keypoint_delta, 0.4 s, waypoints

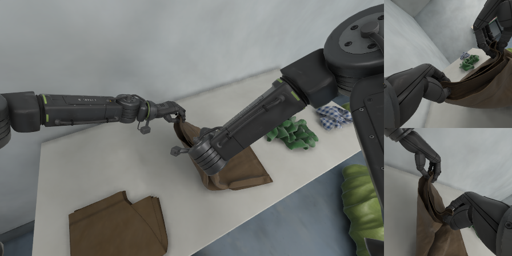R 34 472 332, -7 98 19, 22 -17 96, 0, tips 13 40 101, 18 49 106, 2 46 105, -10 41 102, -23 43 92. L -44 472 443, 41 91 13, -78 42 -47, 0, tips 9 -42 100, 17 -49 105, 3 -51 105, -11 -47 103, -23 -46 92. Base. Head 0 49. Camera 1504, 0 75 66, 100 0 0

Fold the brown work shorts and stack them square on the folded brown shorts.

R524446537482496507481496507t506530479i498475488m502490495r499501500l500501500 L495449510510492531502488538t509474482i500522489m501514494r500502499l500499500 B500500500
